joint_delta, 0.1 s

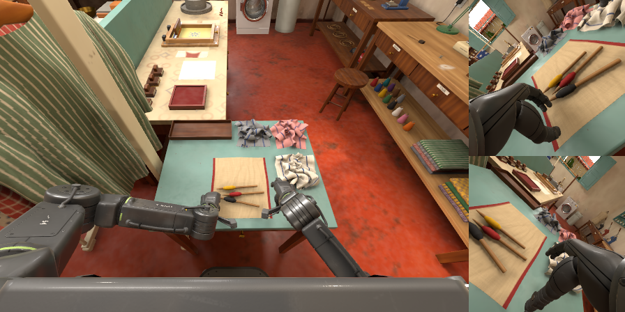R joints -12 25 -27 128 -9 -71 38, 381 -146 891, 7 0 -100, 100 0 7, 81, tips 13 -8 104, 20 85 105, 5 88 105, -9 34 55, -18 33 50. L joints 46 33 -105 114 -1 -80 103, 366 67 833, 4 0 -100, -100 0 -4, 35, tips 13 -15 104, 20 -63 105, 6 -63 105, -8 -34 56, -18 -33 50. Torso joints 840. Base. Head 0 54. Camera 125 0 1500, 58 0 -81, 0 -100 0

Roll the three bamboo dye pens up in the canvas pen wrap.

R490491489484481516507480t500512501i500487500m500488500r500500501l501499501 L498500499498498501501498t500498500i500501500m500501500r500500499l500500500 B500500500 E501500
